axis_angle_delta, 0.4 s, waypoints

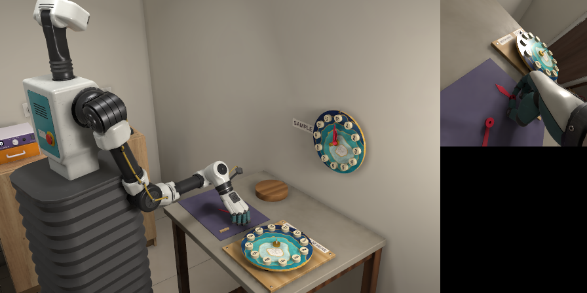R 416 -337 800, 0 0 -100, -7 -100 0, 3, tips 18 32 106, 19 56 108, 7 44 72, -10 40 64, -21 39 58. Base. Camera -584 -1231 1729, 65 64 -41, 69 -72 -4

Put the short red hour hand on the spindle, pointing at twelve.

position: -0.2 -0.8 2.0; rotation: 0.44 0.23 -0.87 0.5; gripper: 0.0; thumb: 0.0 0.5 -0.3; index: 0.2 -0.8 -0.4; middle: 0.0 0.0 -0.5; ring: 0.0 0.0 -0.4; little: 0.0 0.0 -0.3
base: 0.0 0.0 0.0
